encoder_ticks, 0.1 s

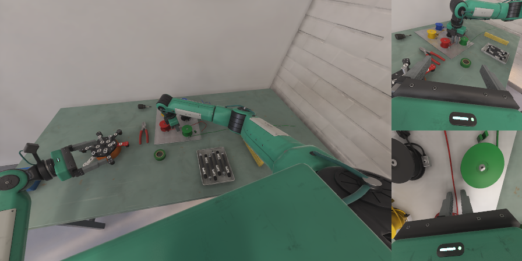R joints 63 15 -74 70 -124 97 140, 671 -98 21, 1 -19 -98, -100 -2 0, 18. L joints 1 36 7 118 96 -69 131, 511 250 188, 39 -87 -30, -91 -41 1, 110. Torso joints 656. Base. Head -20 50. Camera 128 -24 642, 60 -22 -77, -34 -94 0
2767,2224,1209,2848,633,3151,3639,18,2061,2456,2133,3392,3146,1262,3534,110,656,0,0,2048,1823,2618

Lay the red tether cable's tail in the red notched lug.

2766,2222,1207,2844,632,3151,3637,0,2062,2456,2133,3392,3146,1262,3534,110,656,0,0,2048,1824,2618
